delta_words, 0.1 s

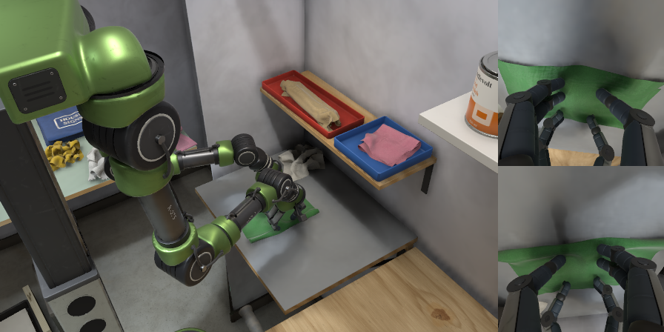R 38 1079 1016, -15 97 17, -86 -4 -51, 46, tips 0 -31 145, 12 31 146, -12 31 147. L 5 1078 1084, 7 98 -21, 86 5 50, 45, tips 0 31 145, 12 -32 147, -12 -31 147. Base. Camera 1997, -4 64 77, 100 7 0

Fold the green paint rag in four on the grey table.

R left 1 down 4 near 1 tipleft 1 open 1t500498501i500500500m500500500 L left 1 down 4 tipaway 0 open 2t500503501i500500500m500500500 B500500500
